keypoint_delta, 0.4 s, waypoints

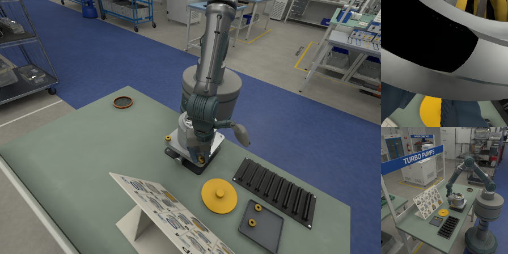R 108 551 408, 17 99 1, 98 -17 4, 25. Base. Camera 647, 7 69 72, 100 -10 0

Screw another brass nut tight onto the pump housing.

R501500503523496494472504477 B500500500
